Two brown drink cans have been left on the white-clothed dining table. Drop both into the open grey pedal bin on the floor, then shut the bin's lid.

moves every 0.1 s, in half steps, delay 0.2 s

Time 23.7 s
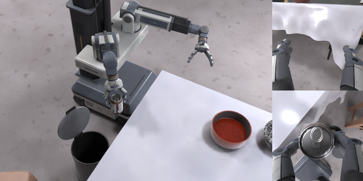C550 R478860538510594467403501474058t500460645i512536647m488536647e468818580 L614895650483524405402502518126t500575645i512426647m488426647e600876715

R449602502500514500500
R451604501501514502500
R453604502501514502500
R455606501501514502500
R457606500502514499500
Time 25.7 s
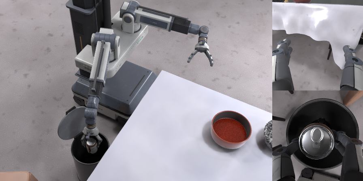C550 R439967536496595469401500514058t500460645i512536647m488536647e445902578 L614894650483524405402502518126t500575645i512426647m488426647e600876715

R499500503
hold
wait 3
R503494501
hold
hold
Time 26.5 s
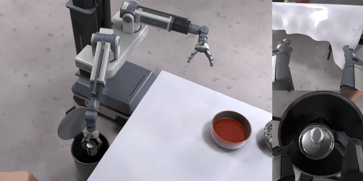C550 R439971536495595470401499515058t500460645i512536647m488536647e445904578 L614894650483524405402502518126t500575645i512426647m488426647e600876715

R500496500
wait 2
R500488500t500509499i500493499m500493499
R500482500t500501500i500499500m500499500
Rt500499500i500501500m500501500
R499490503t500498500i500503500m500503500
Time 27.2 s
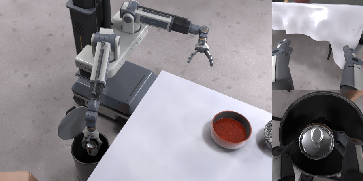C550 R439970536495595470401499515059t500460645i512536647m488536647e445903578 L614894650483524405402502518126t500575645i512426647m488426647e600876715

Rt500497500i500504500m500504500
Rt500494500i500508500m500508500
R500500500t500496500
Rm500504500
hold
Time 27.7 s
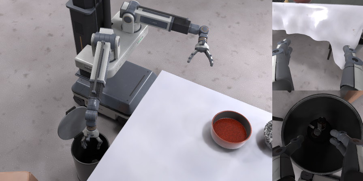C550 R439969536495595470401499515073t500454646i512543647m488544647e445903578 L614894650483524405402502518126t500575645i512426647m488426647e600876715

R500500500
hold
R500500500
hold
hold
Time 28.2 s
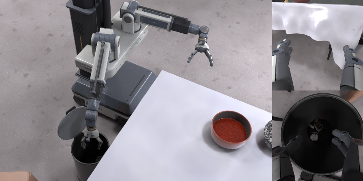C550 R439969536495595470401499515074t500454646i512545647m488545647e445903578 L614894650483524405402502518126t500575645i512426647m488426647e600876715

hold
hold
R499472503499502498500t500505500i500495500m500495500
R496444505501504497500
R494414509502508499500t500505500
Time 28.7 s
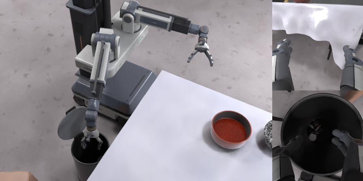C550 R439968536495595470401500515072t500455646i512544647m488544647e445902578 L614895650483524405402502518126t500575645i512426647m488426647e600876715

R490402511503510498500t500501500i500499500m500499500
R488390515503514498500t500507499i500495499m500495499
R483386518505516497500t500502500i500498500m500498500
R481382519505516497500t500508499i500493499m500493499
R480382520507518496500t500499500i500500501m500501500
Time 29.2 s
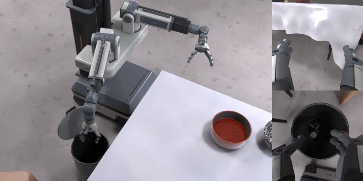C550 R437947539494596472403501524060t500461645i512539646m488538646e444882580 L614894650483524405402502518126t500575645i512426647m488426647e600876715

R477382520506520494500i500501500m500501500
R475384521506520494500
R472386523507520496500
R471386526507520496500
R466388529507520496500
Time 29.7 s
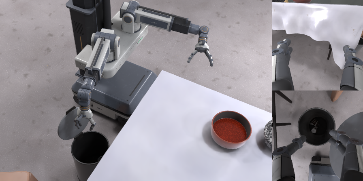C550 R432918544494597477408504539059t500462645i512538647m488537646e439859582 L614894650483524405402502518126t500575645i512426647m488426647e600876715

R462392534507522496500
R459402539505520497500
R457416545505518497500
R458442549505514497500
R460470548505512497500
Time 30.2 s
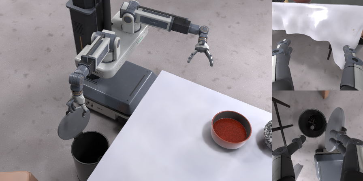C550 R422890554494598483417505556060t500461645i512538647m488538646e432839587 L614894650483524405402502518126t500575645i512426647m488426647e600876715

R462504544503510498500
R466532539503510498500
R471564529503512498500
R477584520503512498500
R484594508503512498500
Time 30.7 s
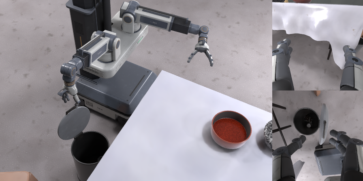C550 R413893564496599487423505564060t500461645i512538647m488538646e425841594 L614894650483524405402502518126t500575645i512426647m488426647e600876715

R489588502503510498500
R494572499502508499500
R499554498502506499500
R502530499
hold
